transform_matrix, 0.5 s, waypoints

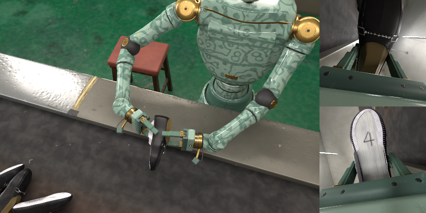R 579 -233 885, 43 90 -8, -2 -8 -100, 75. L 575 -192 883, 25 -97 5, 2 6 100, 72. Camera 1161 46 2015, -53 -23 -82, -33 94 -5
right matrix: 0.901 -0.021 0.434 0.579 -0.434 -0.078 0.897 -0.233 0.014 -0.997 -0.079 0.885; gripper: 0.075
left matrix: 0.968 0.023 0.252 0.575 0.250 0.056 -0.967 -0.192 -0.036 0.998 0.049 0.883; gripper: 0.072

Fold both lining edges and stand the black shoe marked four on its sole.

right matrix: 0.900 -0.023 0.434 0.579 -0.435 -0.078 0.897 -0.233 0.014 -0.997 -0.080 0.886; gripper: 0.110
left matrix: 0.968 0.020 0.250 0.575 0.249 0.053 -0.967 -0.192 -0.033 0.998 0.046 0.882; gripper: 0.062
